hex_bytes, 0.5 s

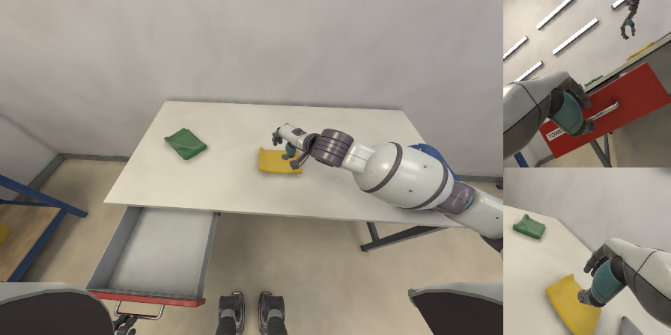R 118 508 449, -13 95 28, -38 -31 87, 45, tips 21 25 153, 30 90 155, 6 91 155. L -394 745 -116, 5 71 70, -4 70 -71, 31, tips 21 -32 153, 30 -83 154, 6 -83 155. Base. Head 0 55. Camera 1489, 0 82 57, 100 0 0

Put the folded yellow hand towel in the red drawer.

800800800800800800A4C8018048008007ED8008007F380082C43C6A48267F9801A4280183E8048007B88008007C5800800800800800800
